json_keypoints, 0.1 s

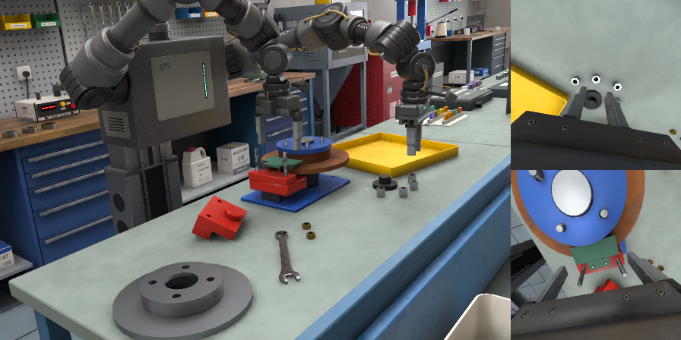R 423 41 155, -1 -2 -100, 100 -6 -1, 110. L 682 268 112, 0 0 -100, 14 -99 0, 34. Base. Camera 1211 -940 459, -64 71 -29, 76 65 -7
{"right": {"points": [424.9, 43.2, 274.5, 358.6, 44.9, 155.3, 487.9, 37.4, 153.7]}, "left": {"points": [681.7, 267.9, 231.9, 685.8, 241.3, 111.9, 678.0, 294.9, 112.0]}, "base": [0.0, 0.0, 0.000]}

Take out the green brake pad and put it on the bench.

{"right": {"points": [422.5, 47.1, 241.2, 357.5, 46.2, 121.3, 487.1, 46.9, 121.1]}, "left": {"points": [682.7, 267.5, 231.4, 686.7, 240.9, 111.4, 678.9, 294.6, 111.5]}, "base": [-0.1, 0.0, 0.000]}
